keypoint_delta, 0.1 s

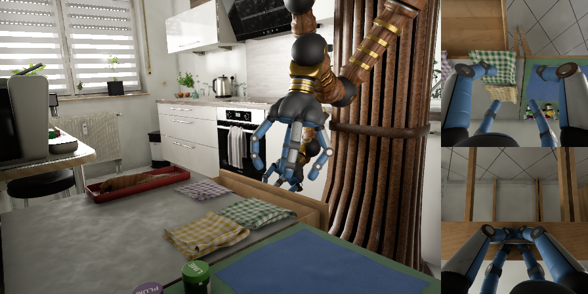R 153 424 1044, -70 49 -52, 15 -62 -77, 3, tips 0 -13 177, 9 -1 176, 1 10 177, -9 -1 176. L 145 213 688, -24 95 -18, 96 21 -17, 104, tips 0 62 179, 62 0 179, 0 -62 179, -62 0 179. Base. Camera 1100, -1 22 98, 100 5 0

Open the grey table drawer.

R505497503502501499501507506t500510494i485501490m499484490r516501489 L500500500505501499496499500t500500500i500500500m500500500r500500500 B500500500
